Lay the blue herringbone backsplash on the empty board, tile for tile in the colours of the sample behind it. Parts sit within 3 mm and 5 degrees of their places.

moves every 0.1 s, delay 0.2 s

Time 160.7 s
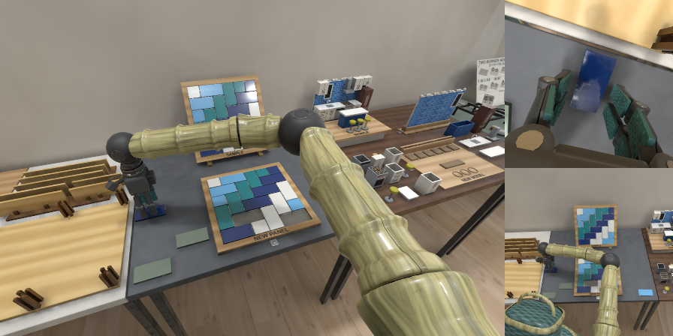C539 R411646377501600499468501595056e530572370

hold
R500508500
R500515500
R500515499
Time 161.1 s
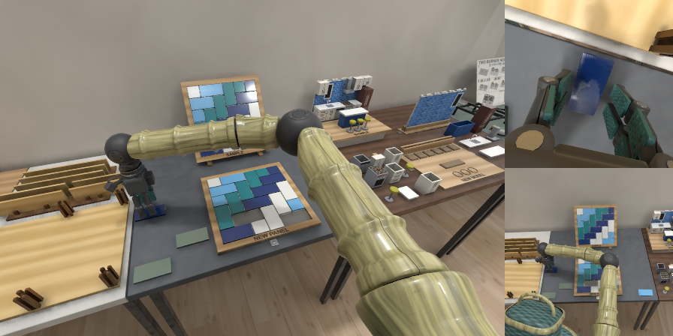C539 R411646377501600500468500595056e530572370

R500509500
hold
hold
R500500500500500500485
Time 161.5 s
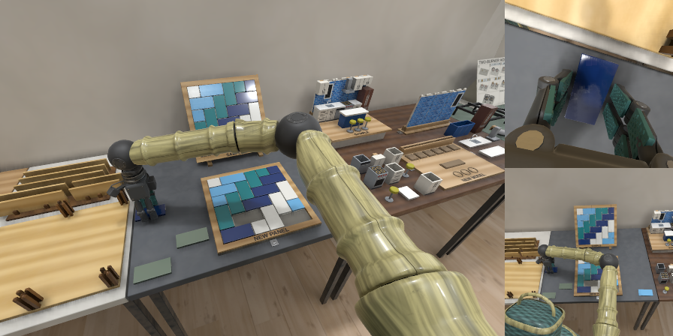C539 R411652377501600500468500595056e529573370

hold
hold
hold
hold
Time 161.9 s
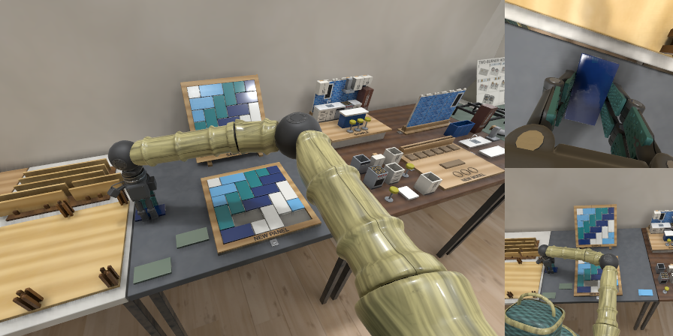C539 R411652377501600500468500595048e529573370

hold
R500494499500500500490e501499500
R501487499e504497501
R506482499
R512480499
R523483497e524491503
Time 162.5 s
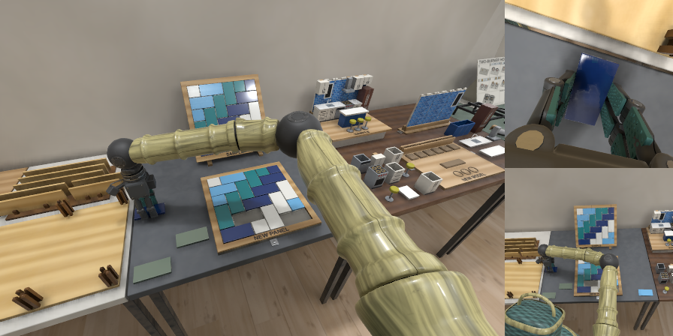C539 R411650377501600500468500595047e531573370

R533484498e535490503
R542491496e542493503
R547495496e546496503
R550499495e550496501
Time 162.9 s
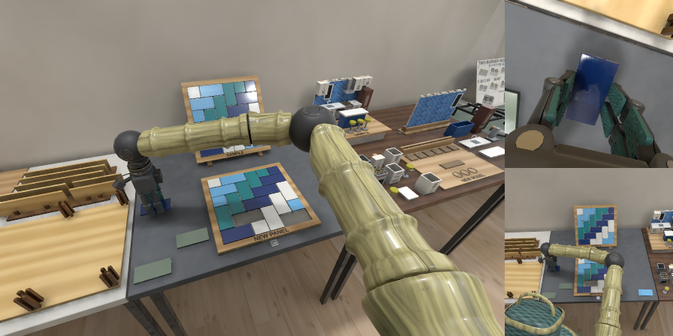C539 R423641376500600501468499595047e545566372

R550501496e550497499
R550501496e550498497
R550499496e550497495
R550500495e549499493
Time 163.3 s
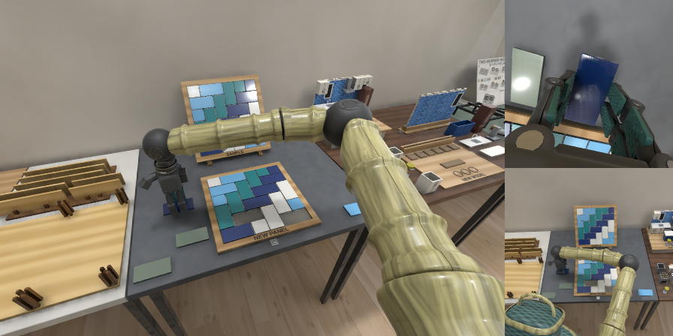C539 R444641374500600501468500595047e566566372

R550500495e549500491
R550500495e549499489
R550500496e550498486
R550502496e550499484
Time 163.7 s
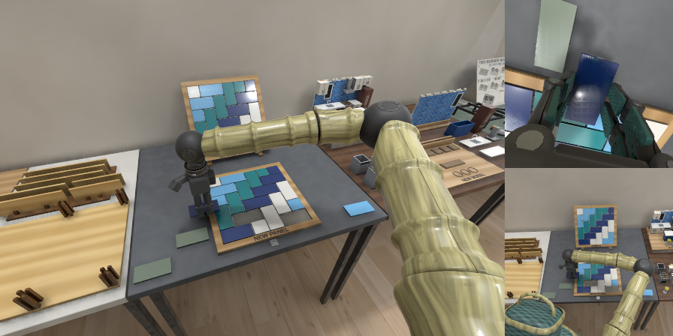C539 R466642373500600500468500595047e588566368

R549504496e548503483
R542505497e541502484
R534507496e533504486
R525505497
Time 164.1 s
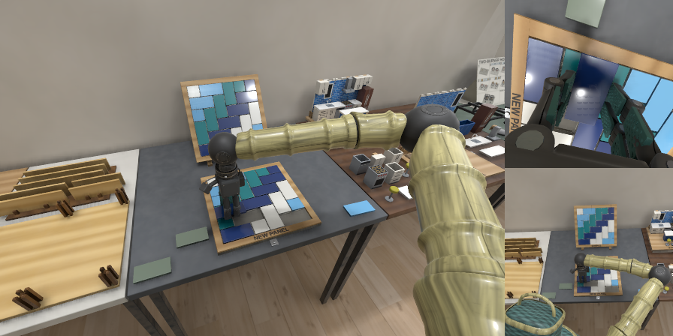C539 R487642371500600500468500595047e608566361

R517504499500499500500
R508502499
hold
hold
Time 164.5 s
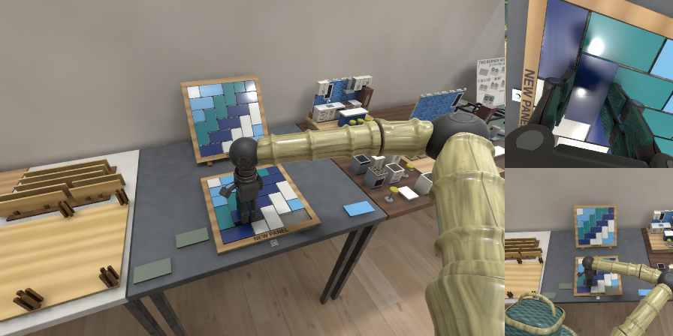C539 R497645371500600500467500594047e615567357

R499500500
hold
hold
R500503500500501500500
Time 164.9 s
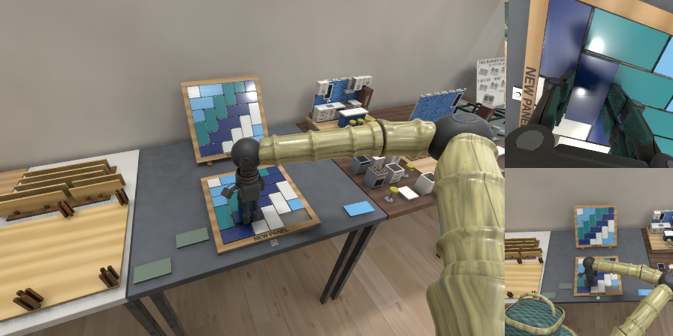C539 R497645370500600500467500594047e615567357

R500506500
R500506500
R499505500500500499510
R499502500500500499508
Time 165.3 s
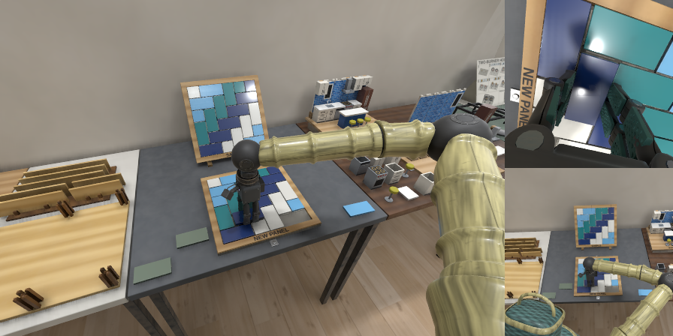C539 R497647370500600500468500595047e615568357

R499500500500500500500
hold
R500500499
hold
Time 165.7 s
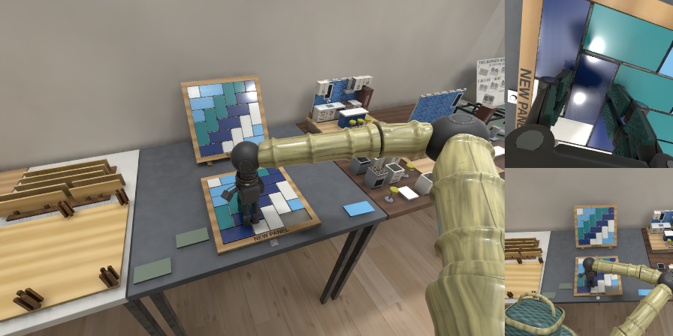C539 R497648371501600500468500595056e615568358

hold
R500495500
R500492500500500500468e502499499
R500494500
hold
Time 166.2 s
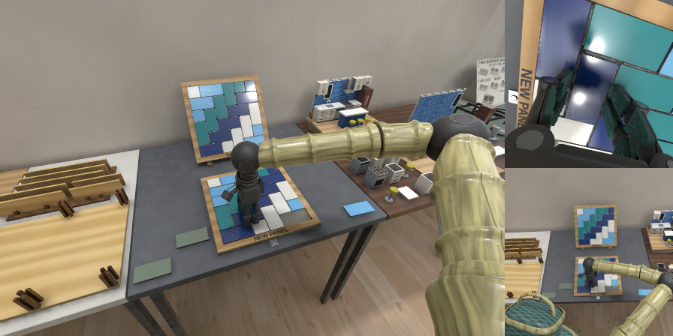C539 R497647370501600500468500595056e615568357

R500499500
R499500500
R499504500
R500507499
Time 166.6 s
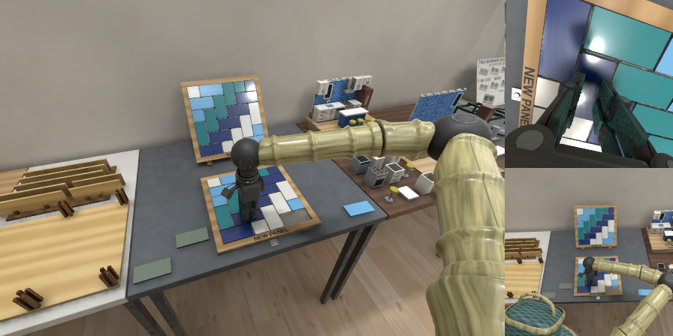C539 R497645370501600500468500595024e615568357

R499505499
R497502499
hold
hold
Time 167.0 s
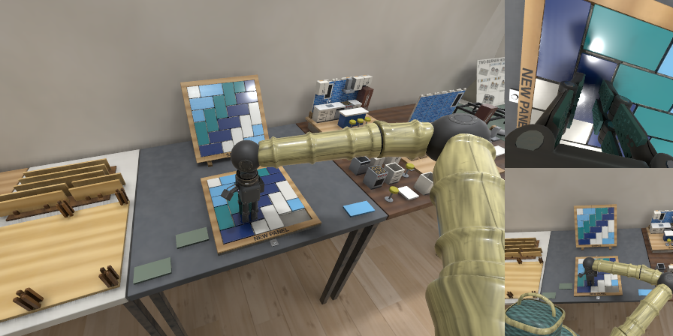C539 R497647370501600500468500595024e614568358

R500495499
R500491499500500500532
R499491500
R499493500
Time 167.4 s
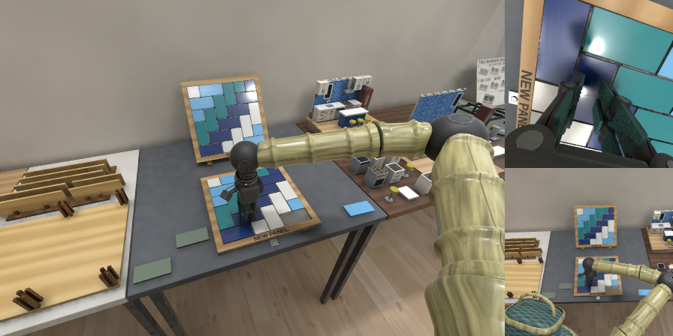C539 R496646370501600500468500595024e614567358

hold
hold
hold
R500498500e501503500
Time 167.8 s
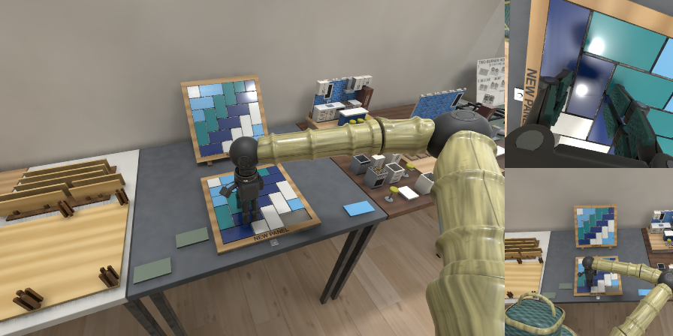C539 R496644370501600500468500595056e614566358

R501497500
R506496501
R513496501
R524495502500501501500
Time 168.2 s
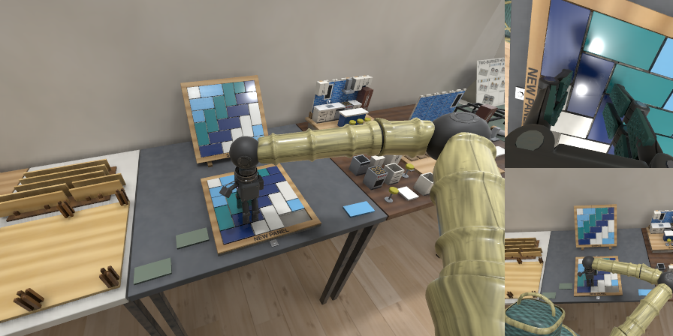C539 R497644370501600500468500595056e616567357

R534496504e533502480
R543497505500501500500e539505475
R548499506e542504471
R550500506e540503469
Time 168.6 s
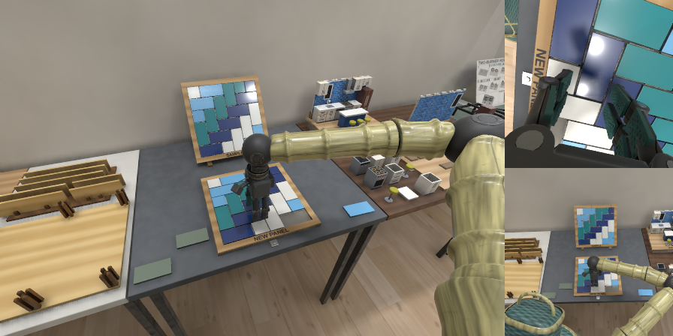C539 R509642372500600500469500595056e629567349

R551500506e539503467
R551500506500501499500e537503466
R551500506e535504465
R551500506e534507464
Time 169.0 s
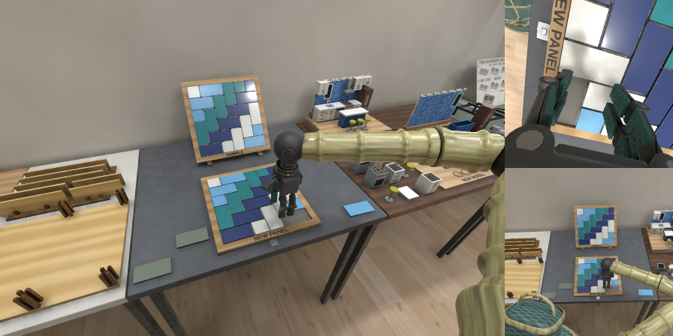C539 R530641375500600500469500595056e646568335

R550499506e530507465
R550500506500501500500e529504463
R550500506e526505463
R551499506e525507463
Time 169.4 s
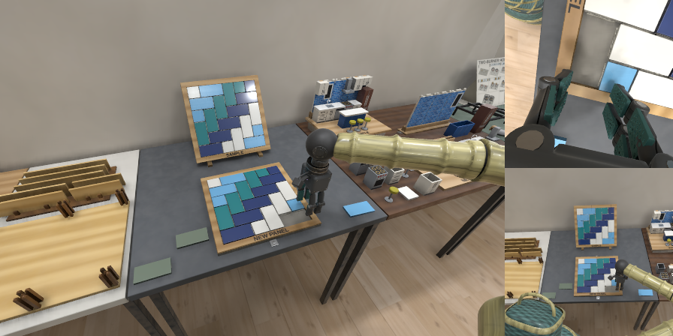C539 R553642378500600500470500595056e660571319

R551500506500501499500e522508465
R550503506
R548506505
R543507505
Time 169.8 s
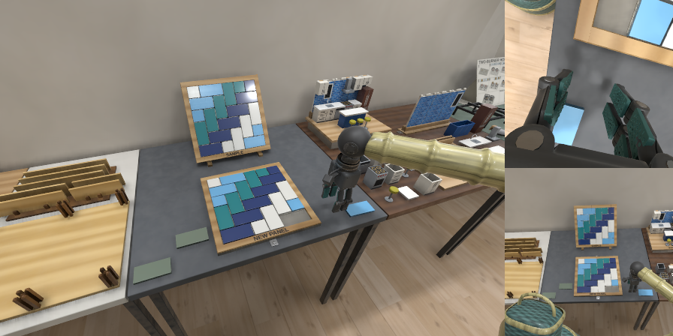C539 R575642381500600500472500596056e670574303

R535508504
R524507503500501499500
R516506502
R507503501
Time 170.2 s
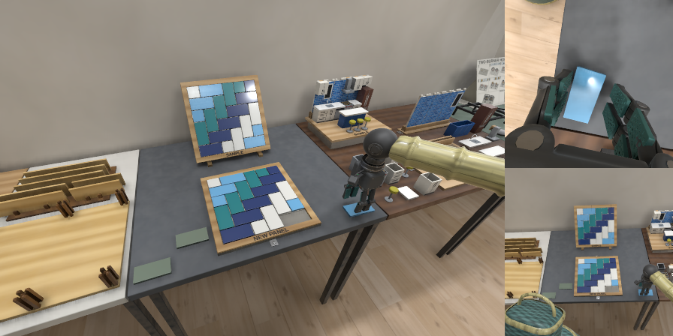C539 R593645383500600500472500596056e674576294

R502500500
hold
hold
hold
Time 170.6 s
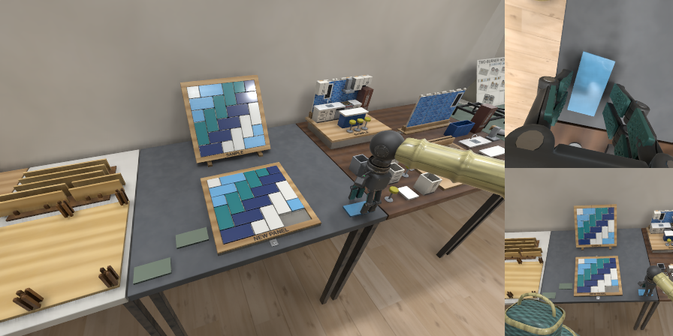C539 R596646383500600500473501596056e675576293

hold
R499508500
R499515500
R499514500
R499508500501500500500
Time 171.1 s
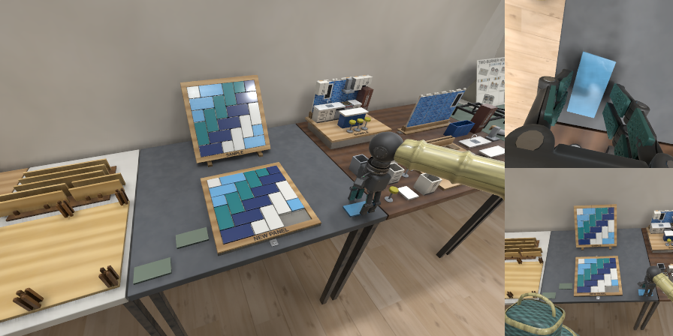C539 R596650383500600499473501596056e675576294

R499503499
hold
hold
R500500500500500500485
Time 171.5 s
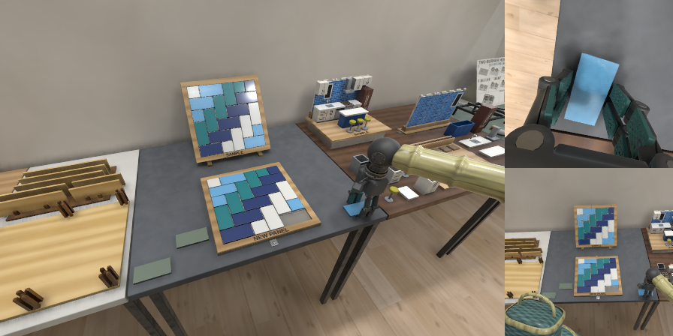C539 R596652383500600500473500596056e675577294

hold
hold
hold
hold
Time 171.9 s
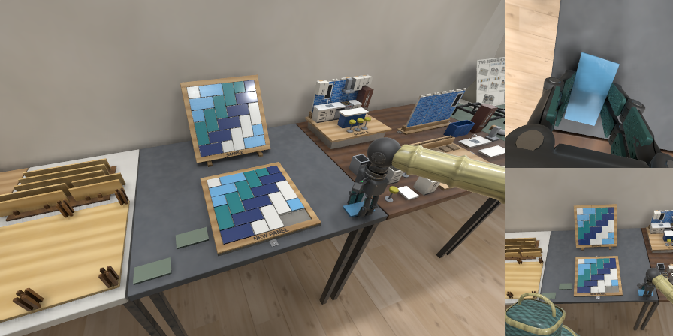C539 R596652383500600500473500596048e675577293

hold
R499493500500500500490
R498487500500499500500
R493482498
R485481496
R474482495500499500500
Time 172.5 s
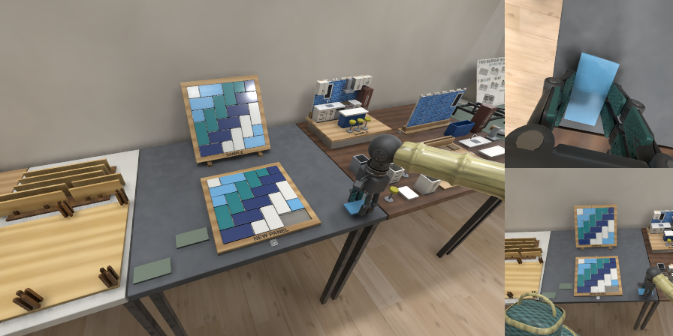C539 R595648383500600500472500596047e674576293

R463485493
R454491491e488498526
R447497489500499500500e483496532
R446500488e482494533
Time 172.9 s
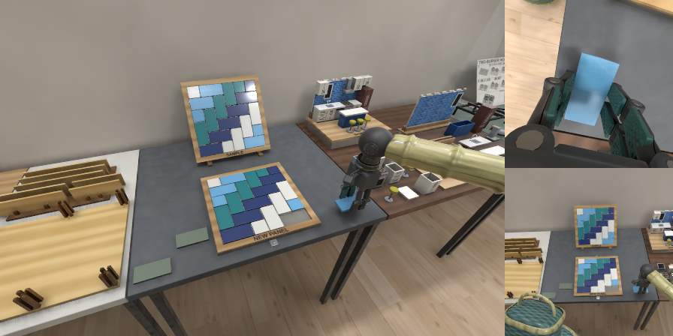C539 R580642380501600501471500596047e671574301

R445499489500499501500e479493535
R445501488e476496537
R446503489499499500500
R453506490
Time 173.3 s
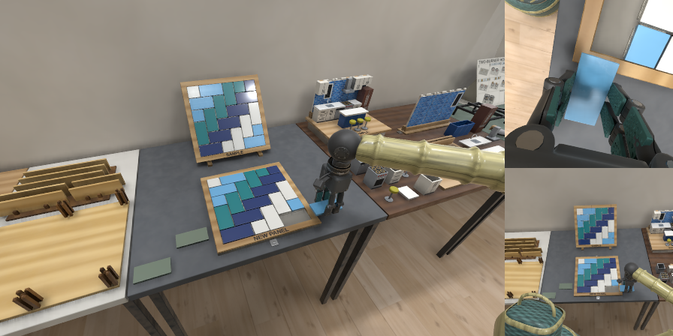C539 R556642375501600500470500595047e661572317

R461506492500499501500
R472505494
R482504496500499500500
R491502498500499500500
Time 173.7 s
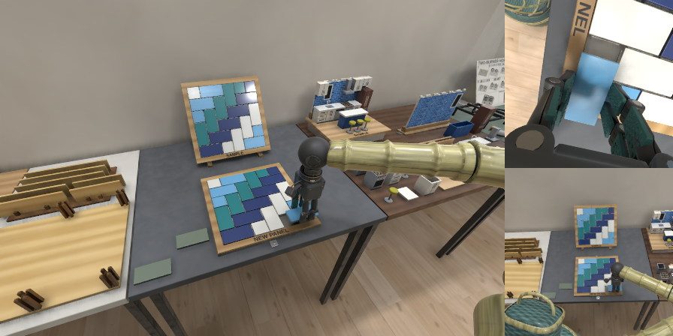C539 R540646371501600500468500595047e651571330

hold
hold
hold
R499502500
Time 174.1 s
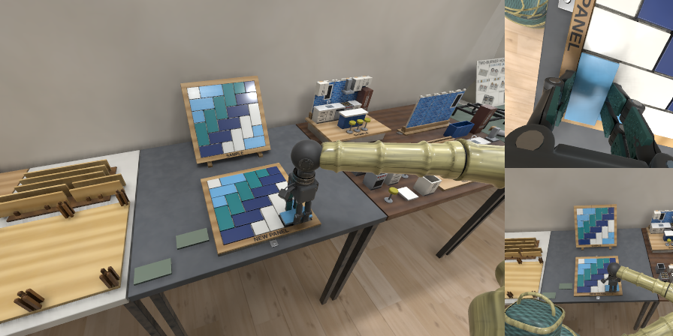C539 R537646371500600500467500595047e650571331

R499505500
R500505499
R500504499500500500510
R499502500500500500508
